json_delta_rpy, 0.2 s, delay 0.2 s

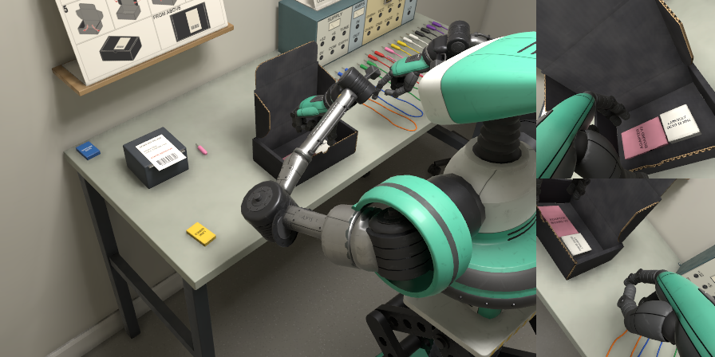R 460 -264 982, -1 0 -100, 91 42 -1, 0, tips 33 78 94, 29 109 121, 5 40 64, -10 37 59, -22 37 54. L 506 -17 965, 1 -1 -100, -98 -20 -1, 72, tips 15 -3 124, 23 -90 126, 6 -90 125, -10 -40 66, -22 -39 60. Base. Camera -300 767 1862, 57 -45 -68, -62 -78 0

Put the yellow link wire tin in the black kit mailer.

{"left": {"position": {"x": -9.3, "y": 43.5, "z": -2.0}, "rotation": {"roll": 0.1, "pitch": 0.1, "yaw": -0.3}, "grip": 0.81}}
